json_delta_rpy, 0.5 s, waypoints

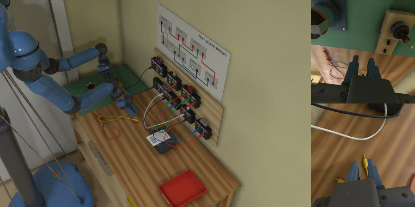R 593 -139 61, 35 -46 -82, -80 -61 0, 22. L 565 138 122, -3 -30 -95, 100 -7 -1, 22. Base. Camera -56 -1390 1437, 40 62 -68, 84 -54 0

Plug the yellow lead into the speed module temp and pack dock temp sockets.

{"right": {"position": {"x": -0.4, "y": -5.3, "z": -43.1}, "rotation": {"roll": -0.1, "pitch": 0.1, "yaw": 0.8}}, "left": {"position": {"x": 0.8, "y": -0.5, "z": 0.6}, "rotation": {"roll": 0.1, "pitch": -0.2, "yaw": 0.0}}, "base": {"forward": 0.0, "left": -0.1, "turn_left": 0.0}}
